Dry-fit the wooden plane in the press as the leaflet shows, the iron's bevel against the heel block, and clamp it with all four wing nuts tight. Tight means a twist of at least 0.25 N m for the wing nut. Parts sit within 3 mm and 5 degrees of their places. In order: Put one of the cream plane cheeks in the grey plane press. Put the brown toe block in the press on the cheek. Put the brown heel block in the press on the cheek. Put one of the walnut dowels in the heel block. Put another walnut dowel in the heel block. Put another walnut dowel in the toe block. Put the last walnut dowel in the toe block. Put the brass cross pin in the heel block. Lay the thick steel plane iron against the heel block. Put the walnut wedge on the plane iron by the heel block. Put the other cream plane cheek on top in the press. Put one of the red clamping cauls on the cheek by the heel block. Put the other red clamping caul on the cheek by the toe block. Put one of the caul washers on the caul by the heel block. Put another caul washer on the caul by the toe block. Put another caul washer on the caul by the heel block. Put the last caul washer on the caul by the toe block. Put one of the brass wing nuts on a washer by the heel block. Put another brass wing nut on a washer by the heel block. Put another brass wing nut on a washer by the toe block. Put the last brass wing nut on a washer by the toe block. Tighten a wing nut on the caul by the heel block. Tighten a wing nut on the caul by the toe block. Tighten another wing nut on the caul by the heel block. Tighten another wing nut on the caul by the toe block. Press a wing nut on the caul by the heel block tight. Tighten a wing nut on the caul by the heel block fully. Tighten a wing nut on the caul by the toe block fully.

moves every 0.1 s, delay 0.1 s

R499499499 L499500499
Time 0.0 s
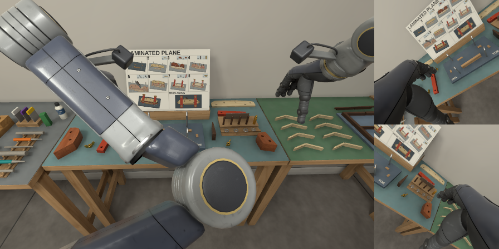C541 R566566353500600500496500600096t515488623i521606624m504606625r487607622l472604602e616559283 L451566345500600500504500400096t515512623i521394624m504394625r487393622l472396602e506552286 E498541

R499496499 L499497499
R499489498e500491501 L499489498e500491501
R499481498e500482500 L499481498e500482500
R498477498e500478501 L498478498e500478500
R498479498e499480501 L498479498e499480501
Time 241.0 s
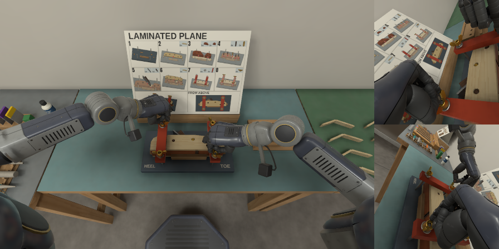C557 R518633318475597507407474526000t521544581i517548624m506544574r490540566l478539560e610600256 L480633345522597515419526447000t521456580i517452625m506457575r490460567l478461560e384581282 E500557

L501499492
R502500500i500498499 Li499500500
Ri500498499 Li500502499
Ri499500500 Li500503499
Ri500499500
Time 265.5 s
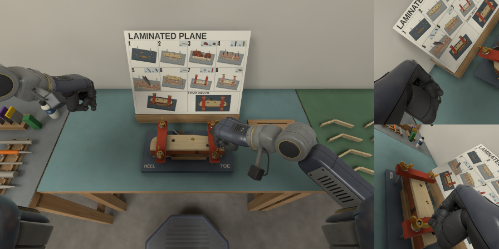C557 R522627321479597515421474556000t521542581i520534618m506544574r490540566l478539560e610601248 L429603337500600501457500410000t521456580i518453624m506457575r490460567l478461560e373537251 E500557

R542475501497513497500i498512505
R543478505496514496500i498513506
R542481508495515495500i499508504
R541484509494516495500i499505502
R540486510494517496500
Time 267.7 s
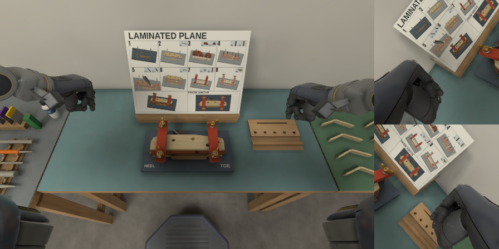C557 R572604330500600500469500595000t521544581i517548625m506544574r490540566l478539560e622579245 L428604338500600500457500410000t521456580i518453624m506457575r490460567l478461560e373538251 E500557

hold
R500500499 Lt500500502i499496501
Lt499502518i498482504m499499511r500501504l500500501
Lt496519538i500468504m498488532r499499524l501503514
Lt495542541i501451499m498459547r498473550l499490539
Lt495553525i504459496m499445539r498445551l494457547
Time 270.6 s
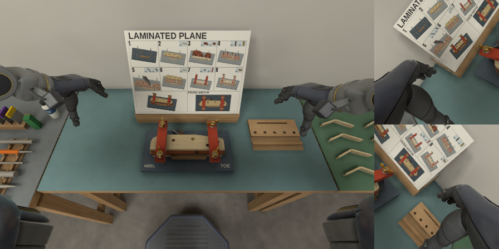C557 R572604330500600500469500595096t515488623i521606624m504606625r488607622l473601604e622579245 L428604338500600501457501410096t515513623i521395625m504394625r487393621l472396602e373538251 E500557

done
